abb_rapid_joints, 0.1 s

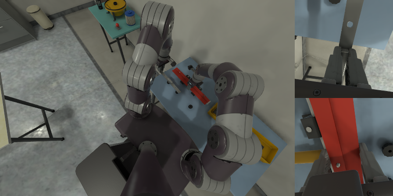R joints -36 40 21 76 -11 36 144, 477 80 76, 16 -3 -99, -97 16 -16, 52. L joints 23 14 33 99 0 34 58, 392 330 113, 0 0 -100, -99 16 0, 12. Torso joints 703. Base. Camera -18 44 733, 26 27 -93, 73 -69 0
T_ROB_R: MoveAbsJ [-35.7,40.3,21.0,76.0,-11.1,36.4,143.5], vmax, fine, tool0;
T_ROB_R: g_MoveTo 51.5;
T_ROB_L: MoveAbsJ [22.9,13.9,33.3,98.7,0.0,34.1,58.1], vmax, fine, tool0;
T_ROB_L: g_MoveTo 12.3;
Set_torso [702.9];
Set_base [0.0,0.0,0.0];

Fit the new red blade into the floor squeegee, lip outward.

T_ROB_R: MoveAbsJ [-35.8,40.6,21.4,76.1,-11.4,35.6,143.9], vmax, fine, tool0;
T_ROB_R: g_MoveTo 40.5;
T_ROB_L: MoveAbsJ [23.0,13.9,33.2,98.6,0.3,34.2,57.8], vmax, fine, tool0;
T_ROB_L: g_MoveTo 0.0;
